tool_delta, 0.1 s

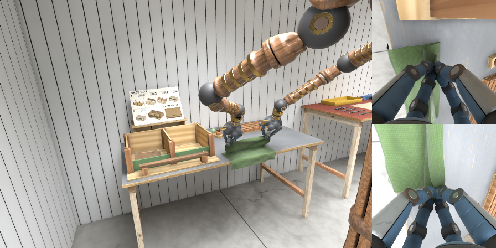R 565 578 1434, -12 91 41, 49 -30 82, 2, tips 0 -11 181, 8 1 179, 1 11 184, -10 -3 184. L 265 571 1339, -12 91 40, -86 -30 41, 0, tips 0 11 182, 12 0 182, 0 -6 182, -14 3 175. Base. Camera 683, -2 30 96, 100 7 0

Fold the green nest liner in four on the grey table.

R486489503500500500498t500537472i456499461m499443455r557503455 L513487503500500500500t500461471i448501456m500551458r533497474 B500500500
